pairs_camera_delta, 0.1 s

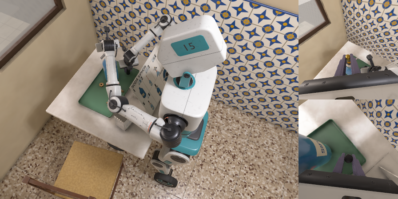R -157 -217 1687, -13 22 97, 96 -23 18, 28. L -264 -333 1406, -23 -24 94, 96 -24 17, 16. Base. Camera 1403, 4 -50 -87

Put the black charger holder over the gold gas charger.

R: position x=+0 y=+0 z=+0 grip=-28 | L: position x=+0 y=+3 z=+4 grip=-16 | base forward=+0 left=+0 turn_left=+0.0
